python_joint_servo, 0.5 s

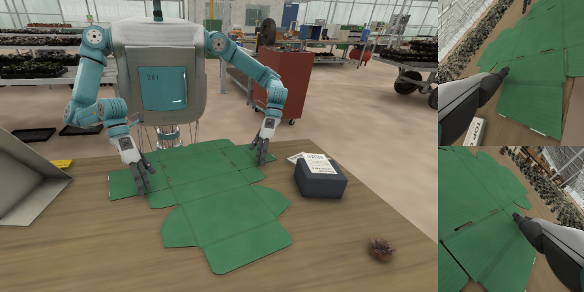R joints 35 20 -35 105 23 -85 20, 505 -119 833, -8 -4 -100, 93 35 -9, 29, tips 55 104 74, 27 143 97, 4 153 102. L joints 8 60 -9 111 64 -62 -9, 432 361 832, -8 4 -100, -86 51 9, 28, tips 56 -104 74, 26 -141 101, 4 -153 102. Torso joints 291. Base. Camera 1139 -2 1287, -84 22 -49, 23 97 3
right.servo_j([0.618, 0.347, -0.617, 1.832, 0.398, -1.476, 0.341])
right.gripper.move(0.029)
right.move_thumb(0.055, 0.104, 0.074)
right.move_index(0.027, 0.143, 0.097)
right.move_middle(0.004, 0.153, 0.102)
left.servo_j([0.143, 1.052, -0.158, 1.929, 1.123, -1.076, -0.164])
left.gripper.move(0.028)
left.move_thumb(0.056, -0.104, 0.074)
left.move_index(0.026, -0.141, 0.101)
left.move_middle(0.004, -0.153, 0.102)
torso.move(0.291)
base.move(0.000, 0.000, 0.000)

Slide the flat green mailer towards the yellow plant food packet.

right.servo_j([0.575, 0.360, -0.624, 1.832, 0.379, -1.429, 0.342])
right.gripper.move(0.030)
right.move_middle(0.005, 0.153, 0.102)
left.servo_j([0.092, 1.048, -0.152, 1.913, 1.112, -1.026, -0.189])
left.move_thumb(0.056, -0.104, 0.075)
left.move_index(0.027, -0.143, 0.098)
